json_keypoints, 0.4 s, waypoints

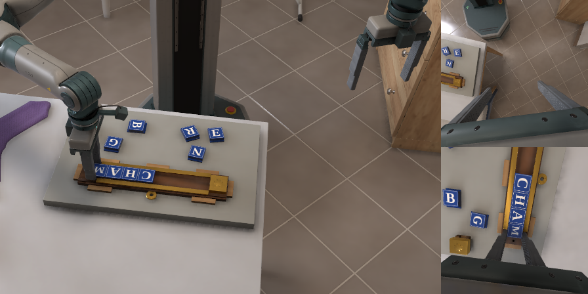R 592 -412 54, 0 0 -100, 93 -37 0, 40. L 700 256 318, 0 0 -100, 0 100 0, 128. Base. Camera 1513 -417 1133, -63 23 -74, 28 96 6
{"right": {"points": [592.6, -412.1, 174.5, 564.3, -401.2, 54.6, 619.8, -423.4, 54.4]}, "left": {"points": [699.9, 255.8, 438.3, 699.5, 330.0, 318.5, 699.7, 182.0, 318.2]}, "base": [0.0, 0.0, 0.000]}

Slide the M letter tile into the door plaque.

{"right": {"points": [592.9, -412.1, 173.2, 556.8, -397.7, 53.3, 628.1, -426.2, 53.0]}, "left": {"points": [699.8, 255.9, 438.7, 699.4, 330.0, 318.8, 699.6, 182.0, 318.6]}, "base": [0.2, 0.0, 0.000]}
